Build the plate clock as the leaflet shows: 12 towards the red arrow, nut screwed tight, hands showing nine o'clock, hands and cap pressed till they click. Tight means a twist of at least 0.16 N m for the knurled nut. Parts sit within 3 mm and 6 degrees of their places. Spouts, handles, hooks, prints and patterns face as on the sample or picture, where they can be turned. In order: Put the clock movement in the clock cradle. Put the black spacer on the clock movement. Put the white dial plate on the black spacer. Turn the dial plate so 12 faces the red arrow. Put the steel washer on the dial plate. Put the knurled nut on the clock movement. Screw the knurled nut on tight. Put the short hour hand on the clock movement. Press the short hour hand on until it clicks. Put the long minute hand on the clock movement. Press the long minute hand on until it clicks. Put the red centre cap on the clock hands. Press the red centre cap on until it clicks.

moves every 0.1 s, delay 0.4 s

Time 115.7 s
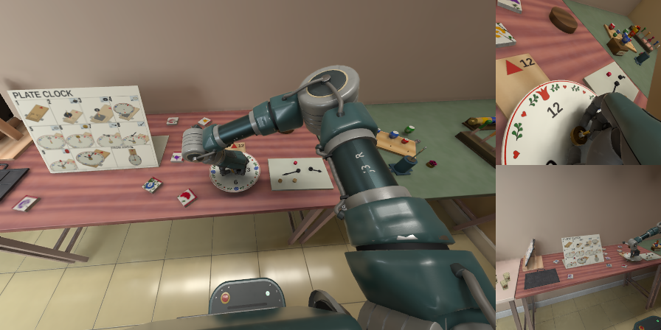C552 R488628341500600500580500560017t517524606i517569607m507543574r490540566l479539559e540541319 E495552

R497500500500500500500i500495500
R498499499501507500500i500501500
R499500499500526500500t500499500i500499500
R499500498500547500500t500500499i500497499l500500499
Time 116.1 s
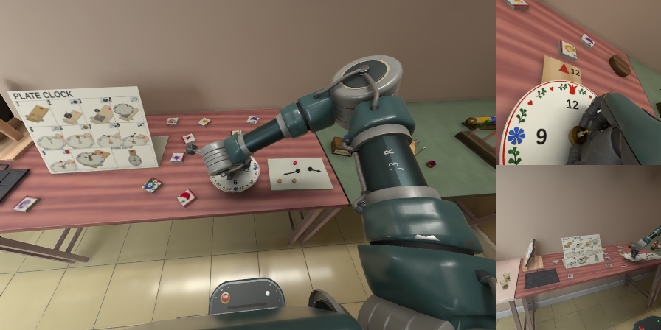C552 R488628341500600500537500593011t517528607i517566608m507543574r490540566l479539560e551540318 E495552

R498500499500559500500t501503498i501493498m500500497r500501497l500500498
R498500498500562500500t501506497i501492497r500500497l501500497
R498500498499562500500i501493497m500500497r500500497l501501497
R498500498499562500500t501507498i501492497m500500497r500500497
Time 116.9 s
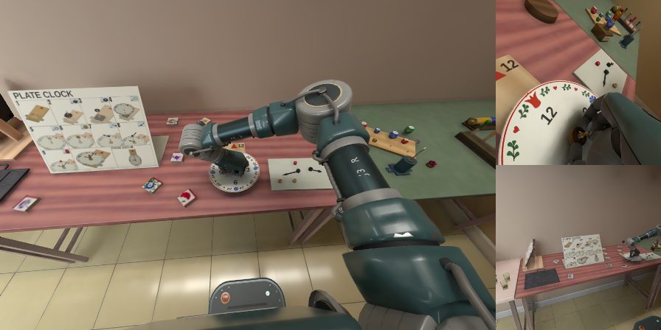C552 R488629340500600500600500501009t517529606i518564607m507544570r490540562l479539556e536553320 E495552

R499500500499561500500m500500497r500501497l500501498
R499499501500561500500t500505498i501494497r500500498
R500499501500562500500t500502499i500498499m500500501r500499500l500500501
R501499501500558500500t500499500i500501500m500500502r500500502
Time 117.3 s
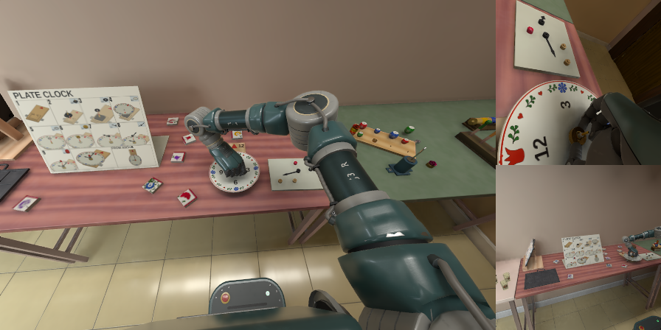C552 R487628340500600500567500425009t518529606i518564608m507544566r490541559l479540554e535557320 E495552

R501499500500537500500t500498500
Rt500497500i500502500r500500501
Rt500497500i500502499
Rt500496500i500504500
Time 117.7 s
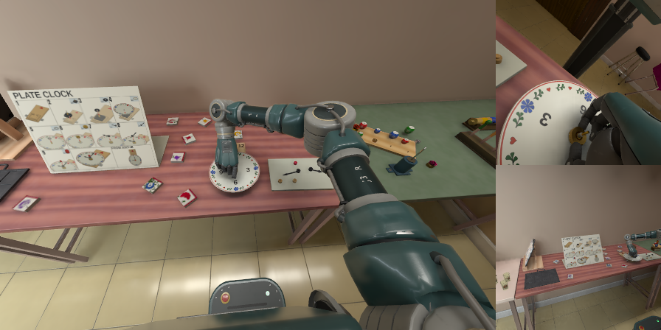C552 R487628341500600500489500401010t518529606i517565608m507544566r490540558l478540553e548561319 E495552

Rt499498500m500500502r500500502l500500501
Ri500502500m500500505l500500502
Rm500500506r500499503
R500500499500488500500r500499503
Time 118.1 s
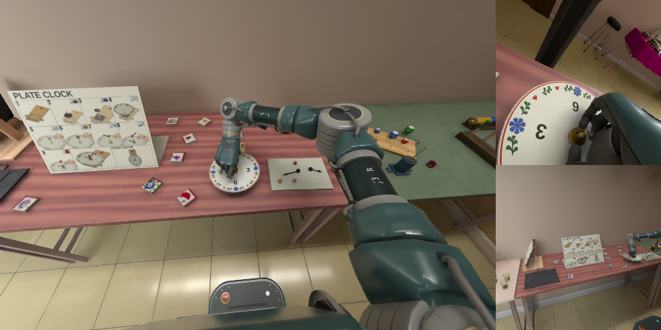C552 R487628341500600500477500403015t518526606i517568608m507544567r490540559l478540554e551561319 E495552

R500499498500467500500m500500503r500499503l500500502e471497503
R499499497501450500500
R498499497501443500500r500500502
R500500497500441499500r500501502l501499502
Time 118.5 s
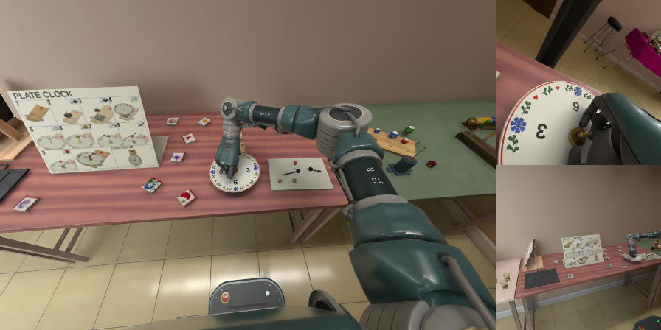C552 R487628341500600500482500402017t517525606i517570608m507543573r490539562l478540556e550561319 E495552

R501500498500440499500l501499502
R501500498501440499500l501500501
R501499498501441500500l500500501e492481500
R500499498501441500500
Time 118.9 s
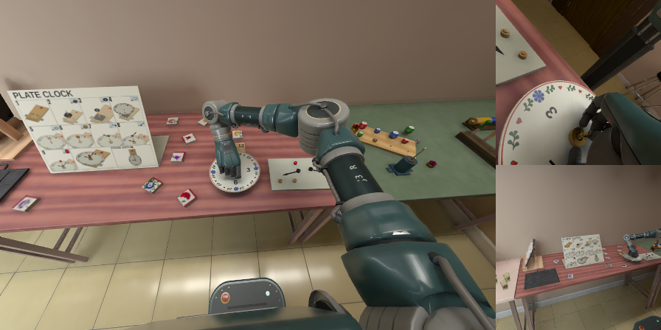C552 R488628341499600500552500415017t517525606i517570608m507543574r490539565l478540558e537558320 E495552

R500499499500441499500
R500500499500441499500
R501500500500441499500
R501500499501441500500
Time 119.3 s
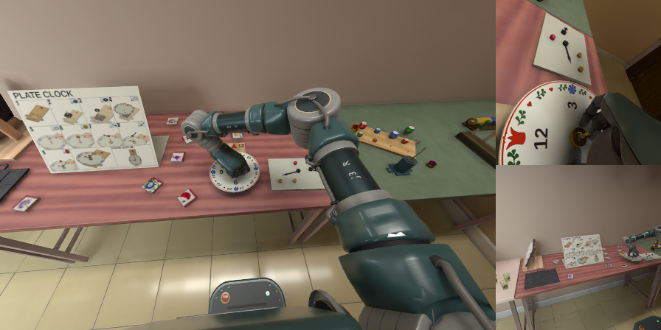C552 R488628341499600500598501480017t517525606i517570608m507543574r490540566l479539559e534552320 E495552

R501500499500441500500e535489498
R500500499500454500500t501505500i500495500
R500500500500476500500
R498499500501494500500i500495500
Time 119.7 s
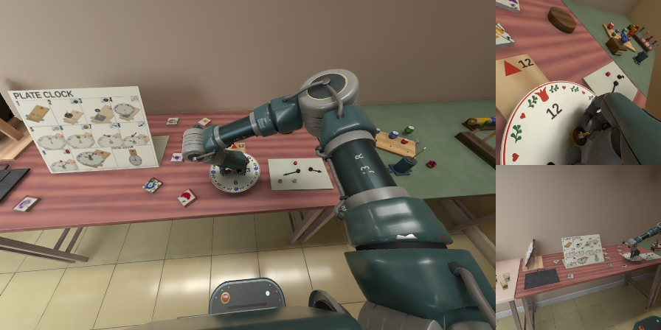C552 R488629341500600500581500558017t517525606i517570608m507543574r490540566l478539560e541544319 E495552

R498499500501502500500t500499500i501495500
R499500499500516500500i500498499
R499500499500538500500t500502498i501496497m500500498r500500498l501500498
R498500498500554500500t501507497i501494496m500500497r500500497
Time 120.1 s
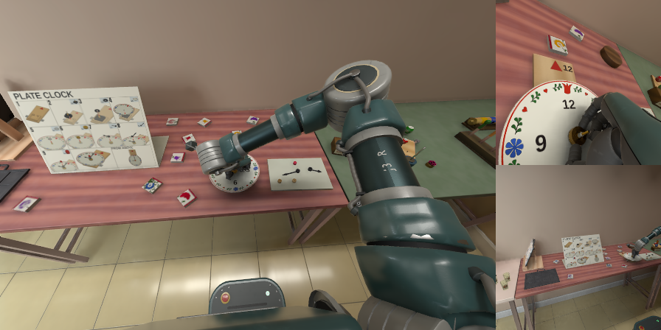C552 R488629341500600500551500586011t517528607i517565608m507543574r490540566l478539560e548542319 E495552

R498500498500561500500m500500497l501500497
R498499498499562500500t501507498i501493498m500500497r500500497l501500497e475521501
R498499499499562500500m500500497r500500497
R498499499500562500500t501507497i501492497m500500497r500500497l500500498e486514500
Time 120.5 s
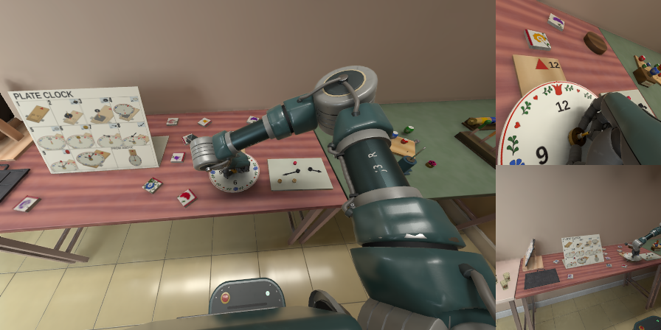C552 R488629341500600500582500557010t517528606i518563607m507543572r490540565l479539558e541547320 E495552

R499499499500562500500t501507497m500500497r500500497l500500498
R499499500500562500500m500500497l500500498
R499499501499562500500m500500497r500501497l500501498
R499499501500562500500
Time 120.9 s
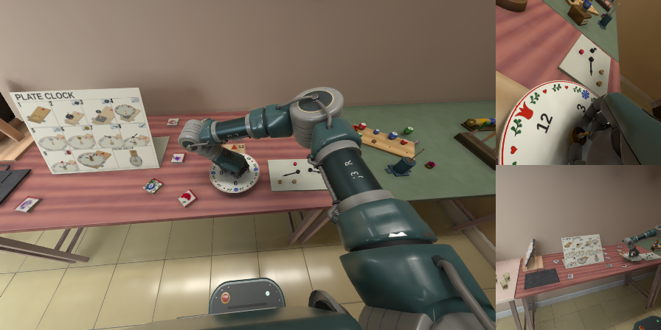C552 R488630340500600500597500476009t517529606i518563608m507544569r490540561l479539555e534555320 E495552

R500499501500562501500m500501497l500501498
R500499501500562501500t501503498i501496498m500500499l500500499e540506499
R500499501500562501500t500499500i500499500m500500501r500499501l500499501
R500498501500548500500i500501500
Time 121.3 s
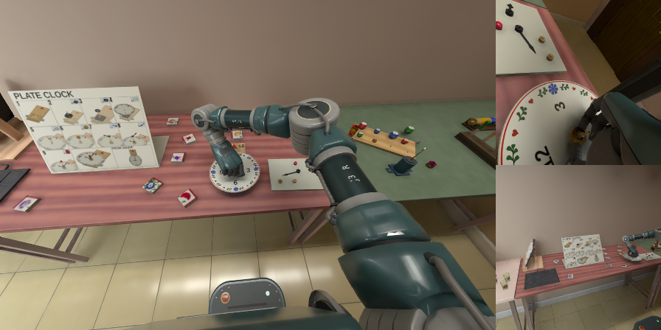C552 R487629341501600500546499411009t517529606i518564608m507544565r491540558l479540553e537560320 E495552

R500498500500525501500t500498500i500502500
R499499499t500497500i500502499
Rt500497500i500502499
Rt499497500i499503500
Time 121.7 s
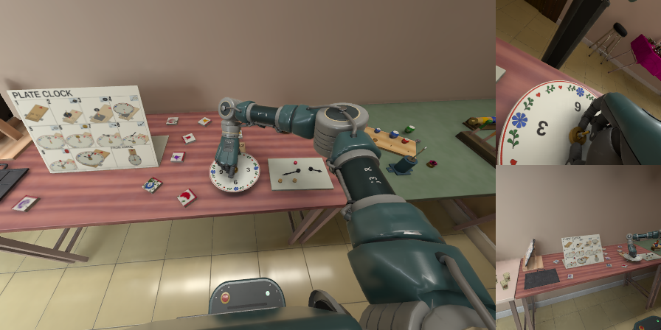C552 R487628341500600500468500405011t517528607i517565609m507544565r491540558l478539553e553561319 E495552

R500499499500499500500t500498500m500500504r500500503l500500502
Rt500499500m500500506l500500503
Rm500500506l501499503
R499500499501496500500m500500505r500500502l501499503
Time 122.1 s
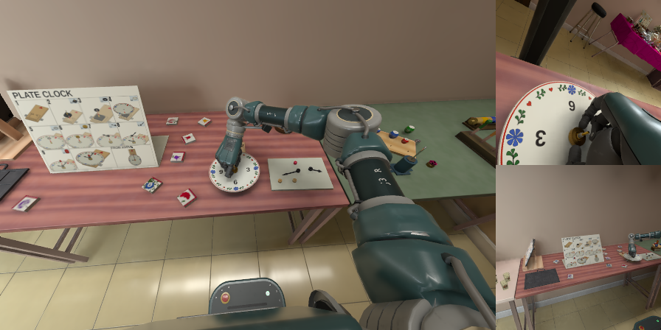C552 R487628341500600500462500407015t517525607i517568608m507544565r491540559l478539553e555561318 E495552

R499500498501476500500r500500502l500500502
R499501497501455499500l500500502
R498501497501441499500r500500502
R499500497501437499500l500500502
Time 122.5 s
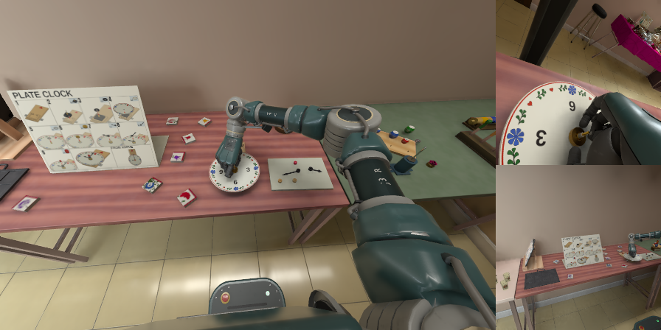C552 R487628341499600500464500407017t517524607i517569608m507544572r491539562l479538557e555561319 E495552

R500499497500435499500r499500502
R501499497500435499500
R501500498500435499500r500501501e485481499
R501500498501436499500r500501501
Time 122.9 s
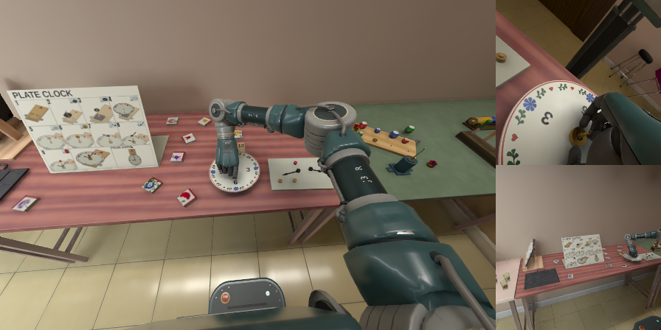C552 R487628341499600501534501406017t517524607i517569608m507544574r491539564l479538559e540560320 E495552

R501500499501436499500
R501500499501437499500
R501499500500437500500
R500499500500437500500
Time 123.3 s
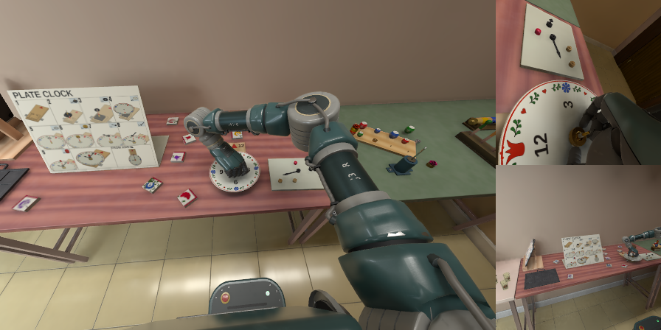C552 R488628341499600500594500467017t517524607i517569608m507544574r490540566l478539560e534553320 E495552

R501499500500436500500e533484498
R500500499501440499500e538491497
R500499499501461500500
R499500499500484500500
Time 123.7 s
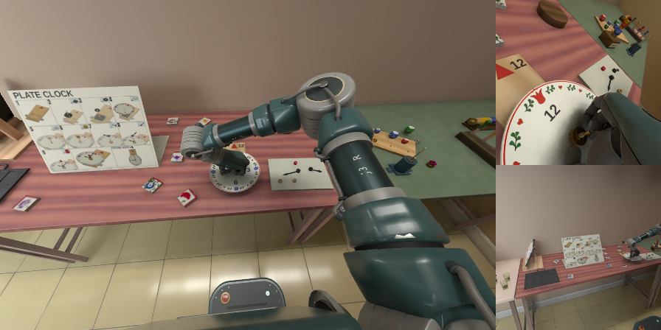C552 R488628341500600500586501551017t517524607i517569608m507544574r490540566l478539560e540545320 E495552

hold
hold
hold
Rt501505500i501494500
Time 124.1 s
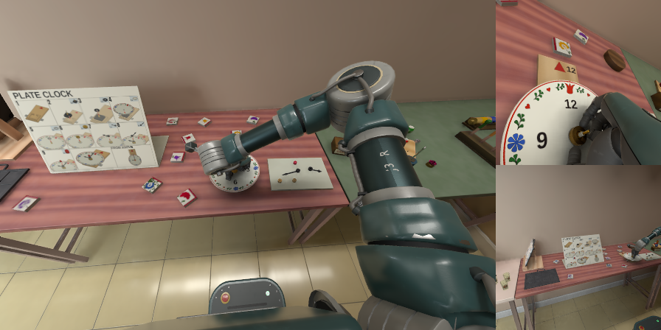C552 R488628341500600500544500590017t517524607i517569608m507544574r490540566l478539560e550542319 E495552

R499499500501501500500
R498499500501502500500
R498499499500507500500t500502500i500500499
R499500499500526500500t500502498i501495497r500500499
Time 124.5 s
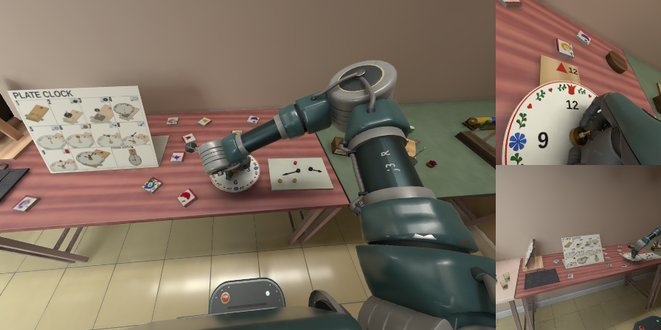C552 R488628341500600500544500590016t517525607i517568608m507544574r490540566l478539560e550542319 E495552

R499500498500548500500t501511494i503485492m500500498r500500497l501501498
R498500498500560500500t502520489i504478487m500500497
R498499498499563500500t503523488i505477485m500500497r500500497l501501497
R498499498499563500500t503524487i505475485m500500497r500500497l501500497e474516500
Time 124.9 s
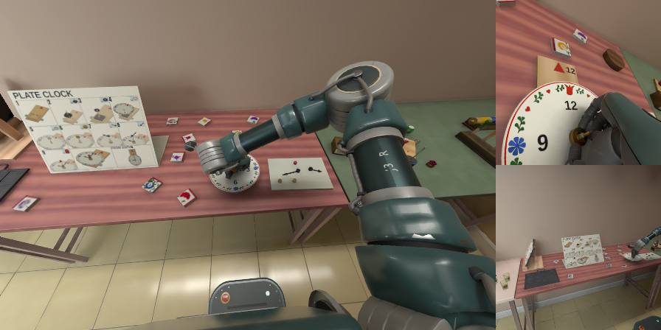C552 R488628341500600500557500582011t517529607i518565608m507544574r490540566l478539560e547543319 E495552

R498499498499564500500m500500497e478509499
R498499499500563500500t502525486m500500497r500500497l500500498
R498500499500563500500i506476483m500500497r500500497l500500498e494509500
R499500500500563500500
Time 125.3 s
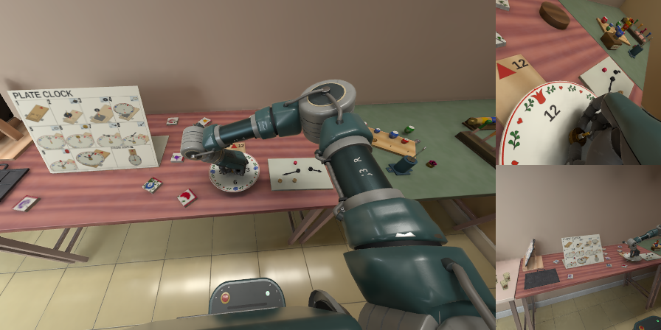C552 R488628341500600500599500512009t518529606i518563608m507544570r490540563l479540557e536551320 E495552

R499500500500563500500m500500497r500501497l500501498
R499499500500563501500
R499499500499563501500
R499499501499564500500i506475482m500501498r500501499l500501498
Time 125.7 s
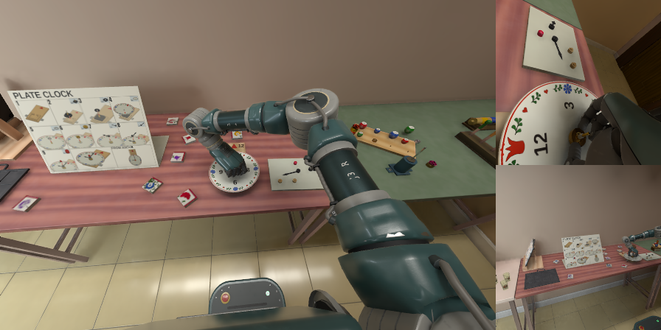C552 R488629341500600500573500432009t518529607i518563609m507544567r490540559l479540554e533555320 E495552

R499499501499560500500
R499499501500540500500
Rr499501499
R499499500
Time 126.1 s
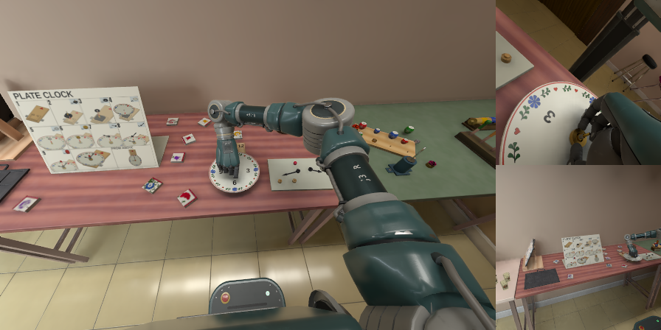C552 R487629341500600499495499400009t514530607i518564609m507544564r490541557l478541552e546560320 E495552

hold
Rt511524484r500501499
R499499500501497500500t506513494i502486493
R499499500501492500500t499500500i500499500r500499500
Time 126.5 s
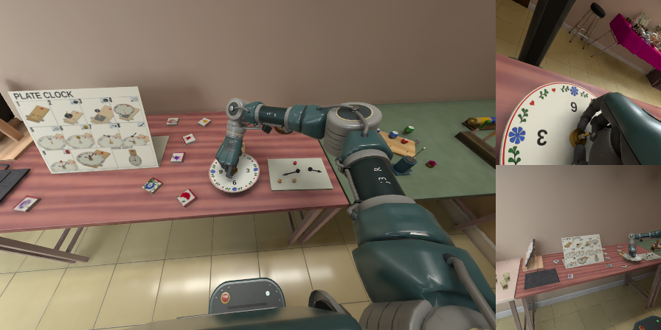C552 R487629341500600499461499408009t511530607i518563609m507545563r490542556l478541551e555560319 E495552

R499500500501489500500t500499500i500501500r500499500
R499500499501490500500t499498500i500502500
R499500499501484499500t500497500i500502499
R499500498501470499500t500497499i500502499
R499500498501458499500t502495500i499505499m500499504r500499502l500499503
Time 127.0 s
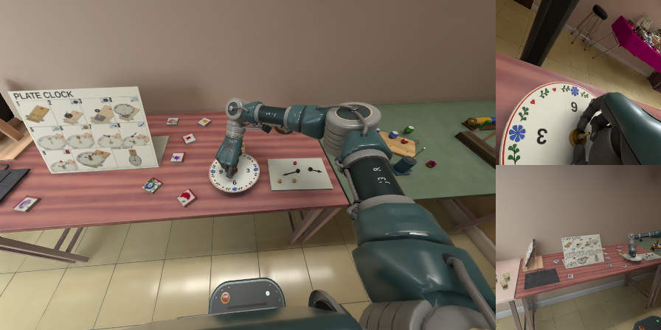C552 R487628341499600499467499405009t511530607i518564610m507545563r490542556l478541551e553560319 E495552

R499500497501453499500t504497500i499504499m500499507r500499506
R500500498500462499500t506505500i499494499m499499511r500499510l501498508
R500500498500480499500t505505499i500494499r500499508
Rt503505499l501499505
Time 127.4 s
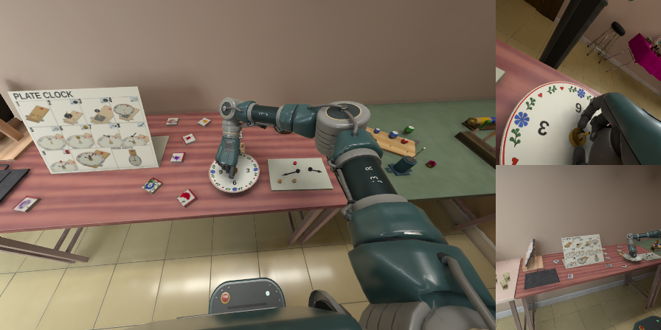C552 R487629341499600500496500400014t511527607i518567609m507545563r490542556l478541551e544560320 E495552

Rt501499499
R500499499500500500500t501508497i502491496m500500499r500500499l500500499
Rt502517492i504482490m501500497r500500497l500500497
Rt503524487i505477485l501500497
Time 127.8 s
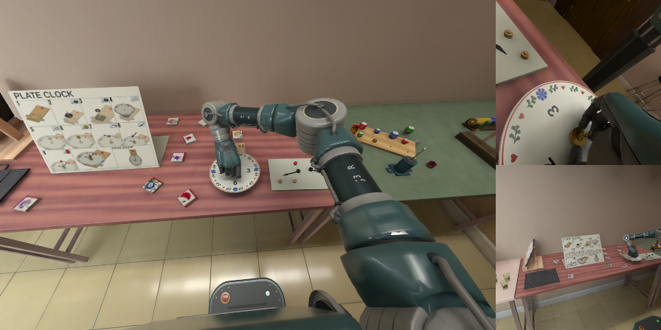C552 R487629341500600500538500407011t517528607i517565608m506543574r490540566l479539559e538559320 E495552

Rm500500497r500500497
R501500500500508500500t503525486i497477485m500500497r500500497l501501498
R498500499500522500500i502476484m500500497l500500498
R498500500500534500500m500500497r500500497l500500498
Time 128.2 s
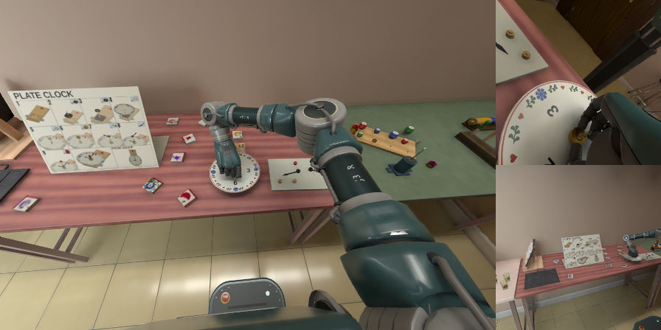C552 R487629341500600499538500407009t518529606i525563608m506543572r490540564l479539557e538559320 E495552

R499500500500539500500m500500497r500500497l500500498
R499500501500539500500
R498500501500538500500t510524485m500500497r500501497l500501498
R498500501500530501500
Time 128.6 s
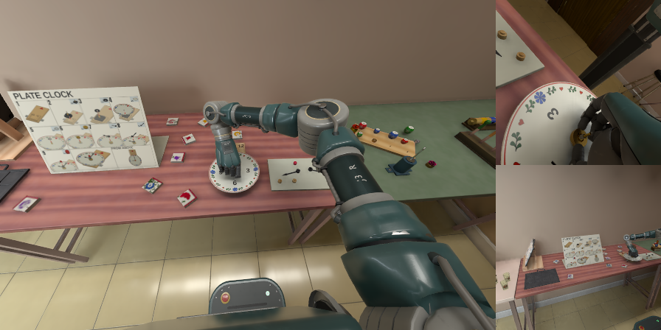C552 R487629341500600500520500402008t513530607i519564608m506543569r490540561l479539555e543560320 E495552

R498500501500517501500
Rt513525484m500500497r500501499l500501499
R497500501500503500500
hold
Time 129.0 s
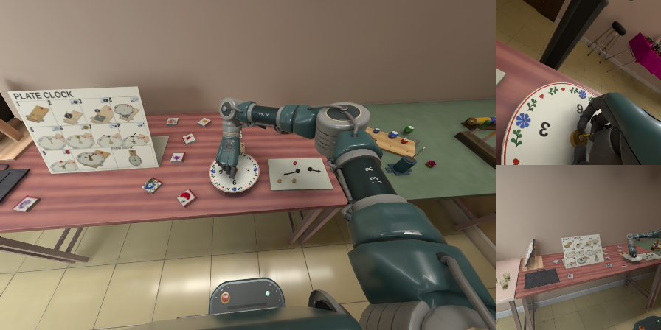C552 R488629341501600500470500405008t510530607i519564608m506544566r490540558l479540553e554561319 E495552

Rt514525484m500501499r499501499l500501499
Rt511519489i502480488
R497500501500498500500t504507497i500493497r500501500l501500500
R497500501501495500500t500499500i500501500m500499501r501499501l500499501
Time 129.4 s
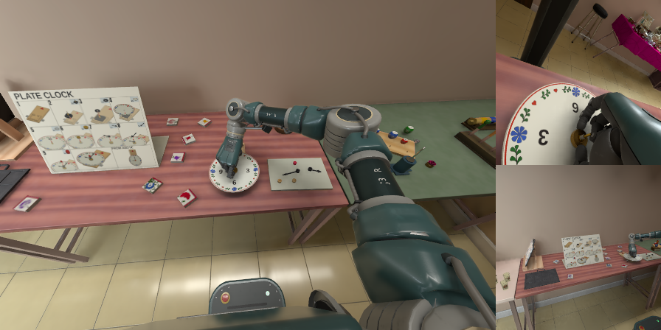C552 R488629341500600499463500407008t509531607i520564608m506544563r490541557l478541551e555561319 E495552

R497500500501493500500t500498500
R498499500500493500500t499497500i500502500
R498497499500493500500t499497500i500502500
R499496499500495500500t500494500i499506500m500500501r500500501l501500501
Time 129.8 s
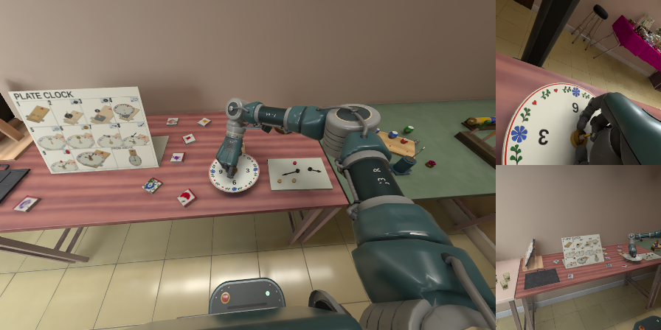C552 R487629341500600500466500406008t509531607i520564608m506545563r490542557l478541551e553561319 E495552

R499493498t505495500i499506499m500500506r499500503
R500491498500499500500t507497500i498504500r499499503l501498505
R499483499i498501500m500500506r499499506
R501474499t505503500i499497500m500500506r500500507l500499506
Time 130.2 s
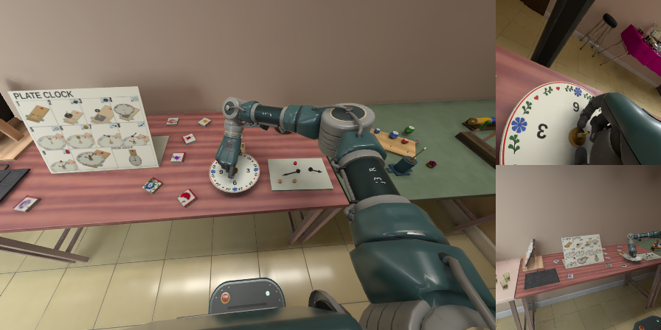C552 R487628341500600500475500403014t508527607i520567608m506544564r491541557l478541552e552561319 E495552

R510463500501501500500t503503499i499497499r500500505
R523459501502503501500t502508497i500493497m500500501r500501500l500500501
R540466503506504502500t501500499i500498499m500500501r500500501l500500501e544478489
R553479503510504503500t501504499i501495499m500500499r500500499l500500499e556480482
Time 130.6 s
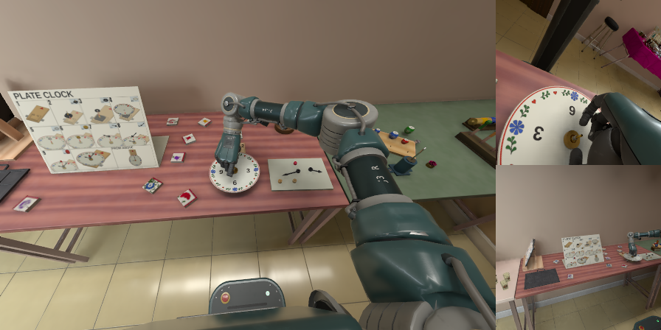C552 R487621341500600500476500403018t515524607i517571608m506543571r490540564l479539557e553558319 E495552

R559490503514504503500t500497502i500502502m500500501r500500501l500500501
R560495503516504503500t500500501i500498500
R559498504515504501500t499497501i499502501r500500501
R559500505510504499500
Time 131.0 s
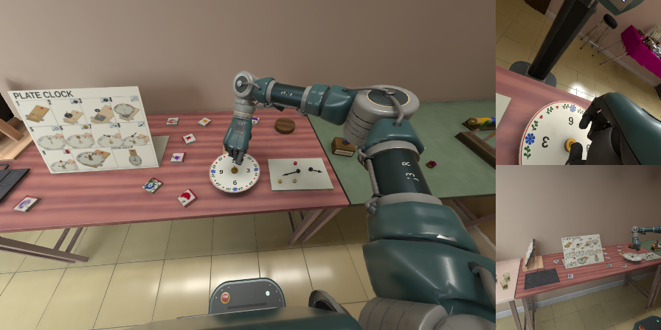C552 R502608343497600508471507404011t517528605i518566606m506543573r490540565l478539559e569548315 E495552

R558501507501505497500t500499500
R558504508493505497500i500501500
R557510509486504497500
R555518508483504498500
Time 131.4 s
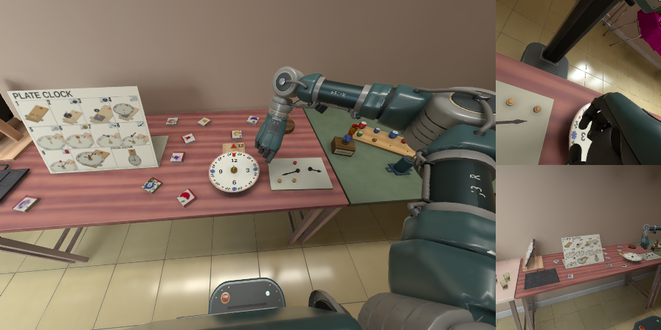C552 R525607346496596527465524409013t517527606i517566607m506543574r490540566l478539560e591546303 E495552

R546529507484504499500
R537537505488504500500
R523537503493503500500
R513529501497502500500e494510505
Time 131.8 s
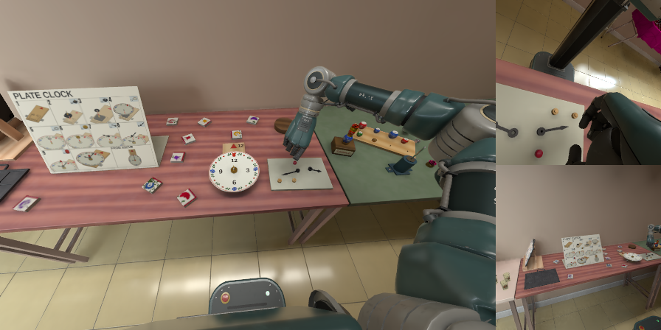C552 R549611349500599512460511409013t517527606i517567607m506543574r490540566l478539560e596550299 E495552

R504516500e496505503
hold
hold
hold
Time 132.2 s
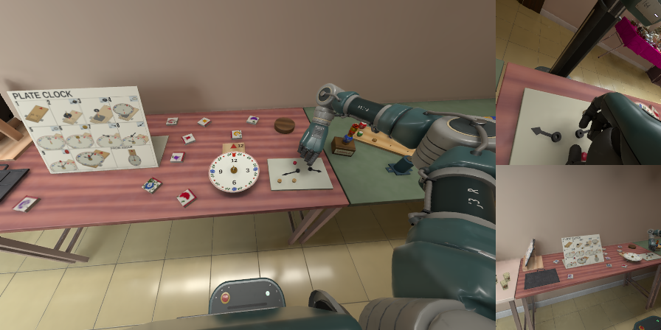C552 R560625350499600499456499410014t517527606i517567607m506543574r490540566l478539560e593556301 E495552

hold
R501507494500499500500
R503514491500498500500
R503519491
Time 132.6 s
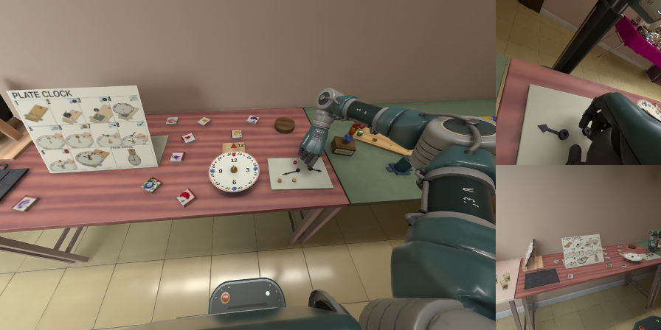C552 R560626350500600500456500410014t517527606i517567607m506543574r490540566l478539560e593556301 E495552

R501516495
R500514497
R500509499
R499505499
hold
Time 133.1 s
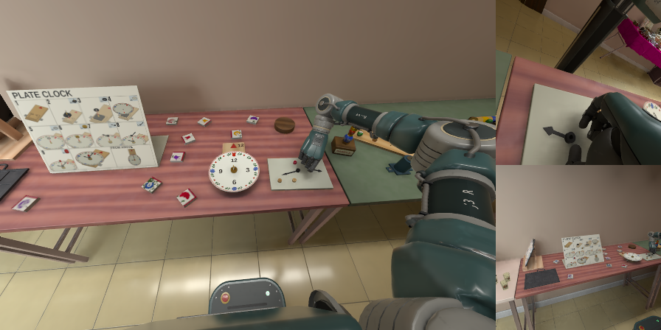C552 R561631347499600500458499409014t517527606i517567607m506543574r490540566l478539560e594559300 E495552

hold
hold
R499500499
R500501499
